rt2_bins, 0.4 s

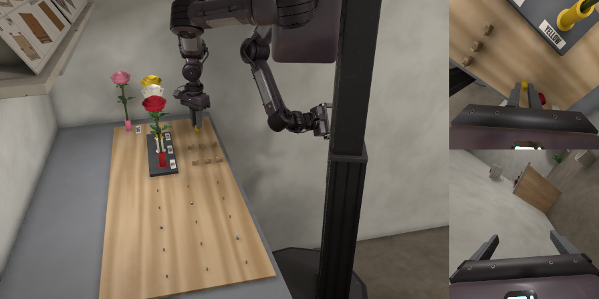R -102 -292 883, -82 -55 -18, -21 58 -79, 110. L 429 -99 926, 0 0 -100, 86 -51 0, 16. Base. Camera 13 1258 1552, 20 -86 -46, -98 -21 -4

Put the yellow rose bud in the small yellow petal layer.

0 128 128 128 128 128 128 0 128 128 158 128 128 128 223 128 128 128
